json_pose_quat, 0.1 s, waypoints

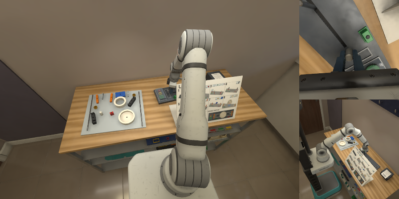R 618 -129 46, 0 0 -100, -91 40 0, 17. Base. Head -9 52. Camera -1 139 763, 61 -9 -78, -15 -99 0
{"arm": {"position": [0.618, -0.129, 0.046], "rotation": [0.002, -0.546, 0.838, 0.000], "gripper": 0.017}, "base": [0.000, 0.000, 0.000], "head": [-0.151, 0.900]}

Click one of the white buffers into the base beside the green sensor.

{"arm": {"position": [0.618, -0.129, 0.047], "rotation": [0.001, -0.549, 0.836, 0.000], "gripper": 0.026}, "base": [0.001, 0.000, -0.001], "head": [-0.154, 0.899]}
